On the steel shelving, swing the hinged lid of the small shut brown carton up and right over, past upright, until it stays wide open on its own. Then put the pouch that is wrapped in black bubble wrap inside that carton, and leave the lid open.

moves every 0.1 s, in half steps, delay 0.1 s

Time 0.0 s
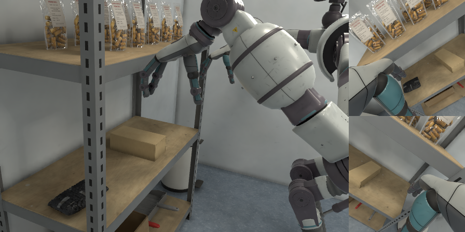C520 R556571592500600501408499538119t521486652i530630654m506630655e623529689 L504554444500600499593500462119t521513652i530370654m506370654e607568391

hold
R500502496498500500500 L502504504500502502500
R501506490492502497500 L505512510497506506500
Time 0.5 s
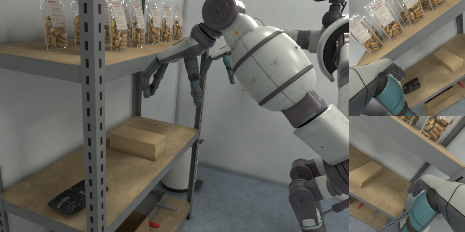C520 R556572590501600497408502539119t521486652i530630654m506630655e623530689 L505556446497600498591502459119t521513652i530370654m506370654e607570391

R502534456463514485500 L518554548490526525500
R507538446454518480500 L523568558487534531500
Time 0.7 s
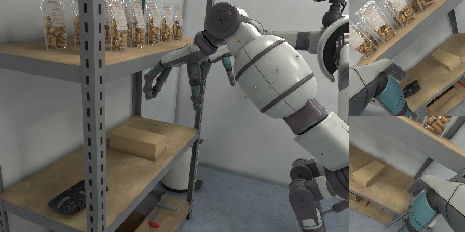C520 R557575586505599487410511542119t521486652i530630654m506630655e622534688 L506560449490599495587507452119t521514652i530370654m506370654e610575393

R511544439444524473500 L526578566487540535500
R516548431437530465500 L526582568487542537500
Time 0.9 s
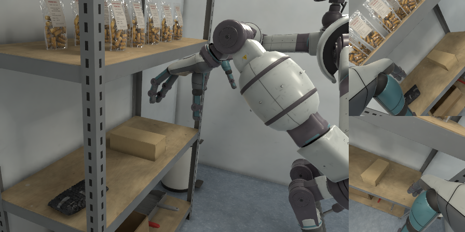C520 R558579579512594469415525545119t521486652i530630654m506630654e623540687 L508568456477597493579514440119t521514652i530370654m506370654e615583395

R518546433433534458500 L526584570487542539500
R523540438434538454500 L526586570485542539500
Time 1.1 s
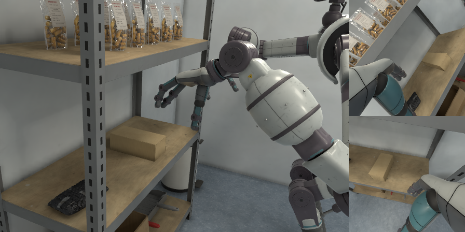C520 R560584571519583447425547546119t521486652i530630654m506630654e624549686 L510576463463593492566520428119t521514652i530370654m506370654e623592399

R527534444436540448500e543584496 L526586568485542539500
R526530448440540445500 L526586568487542539500
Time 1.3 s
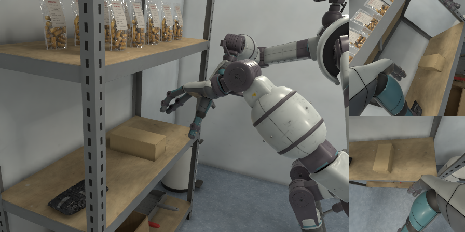C520 R562587564523564427441569542119t521486652i530630654m506630654e628559686 L512585471449586493551524418119t521514652i530370654m506370654e632600403

R524524456445540441500 L526586568487544539500
R525520462451540440500 L524586566485544539500
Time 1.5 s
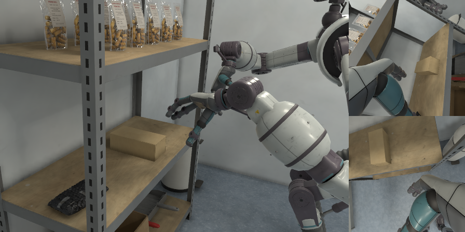C520 R565589557522543412462587533119t521486652i530630654m506630654e632567685 L514593478437578498535526410119t521514652i530370654m506370654e641605407

R523514466455538438500 L520586566485542537500e560504505
R521512468457536436500 L517584566487540535500e540498501
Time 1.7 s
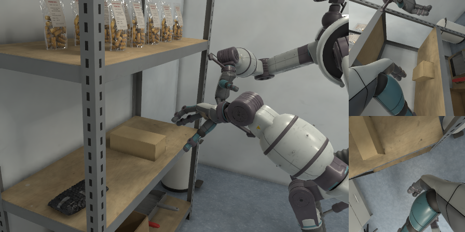C520 R567590553516523404486597521119t521486652i530630654m506630654e637575684 L517601485427568504516523404119t521514652i530370654m506370654e649607408

R516510471459534434500 L508580567489536531500
R516508477464532433500 L500576566490532527500
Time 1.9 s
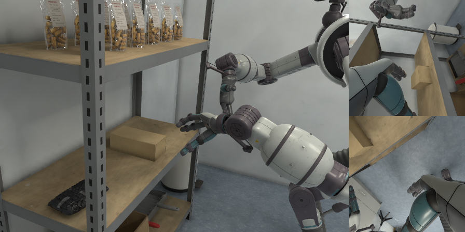C520 R569590550507505400511599506119t521486652i530630654m506630654e641581682 L518610493420559512500520402119t521514652i530370654m506370654e654607408

R512504479468528431500 L488568569490528523500
R510504481470526429500e529538486 L480564569492524521500
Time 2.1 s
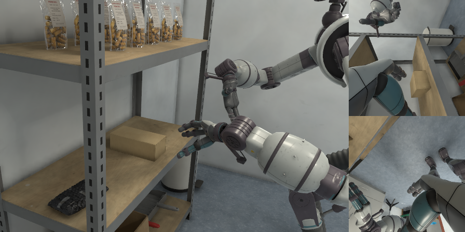C520 R570590547495492400535593491119t521486652i530630654m506630654e645587680 L518617500416552518488515402119t521514652i530370654m506370654e653607408

R500500480470526429500e527536486 L474560570494522518500
R490496481470528431500e527536484 L472558570495520516500
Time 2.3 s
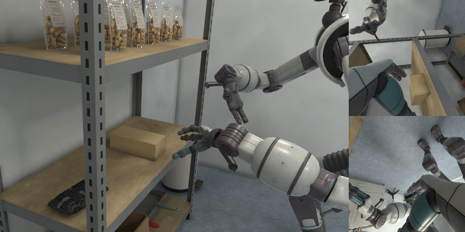C520 R570590545482485403556580477119t521486652i530630654m506630654e648591679 L515623508414546524479511403119t521514652i530370654m506370654e650608409

R475490484468530429500 L470554568493518513500
R463490487466534427500 L470554566493516513500
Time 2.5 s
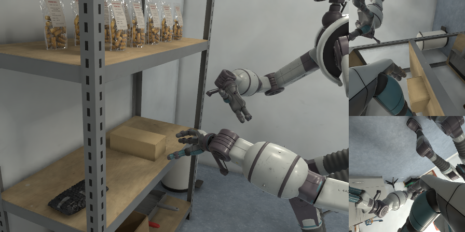C520 R568589543468481407571561463119t521486652i530630654m506630654e651594677 L512629515414542529472508404119t521514652i530370654m506370654e644611412

R447490489466536427500 L473546560495516512500
R432492492466538429500 L478538550495514510500
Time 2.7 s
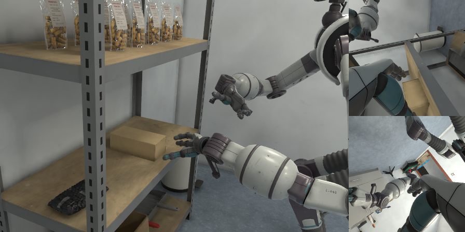C520 R563588542451481415578535448119t521486652i530630654m506630654e654598675 L509634522413538532467504406119t521514652i530370654m506370654e639614416

R420494499464540427500 L483528537497510508500
R413500507462542425500 L488520525497506506500
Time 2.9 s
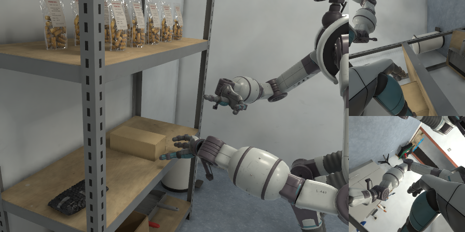C520 R554587542436487424576507435119t521486652i530630654m506630654e655602672 L507638527414535536462501407119t521514652i530370654m506370654e635616420

R409506510460542422500 L495512514
R409512512460542424500
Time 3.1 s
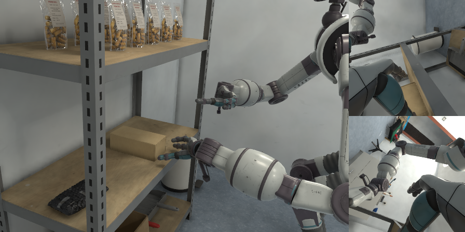C520 R544587543423497436563478426119t521486652i530630654m506630654e655604670 L506640529414534537461500408119t521514652i530370654m506370654e634618422

R412518515460538428500
R416520515460536432500
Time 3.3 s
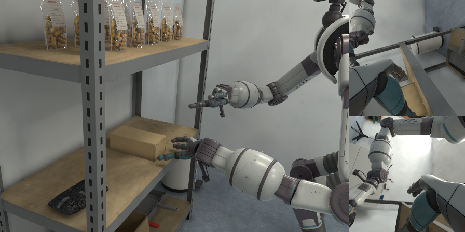C520 R535589545416511447542452423119t521486652i530630654m506630654e654606668 L506640530414534537461500408119t521514652i530370654m506370654e633618423

R421522513461534434500
R425522512463532439500
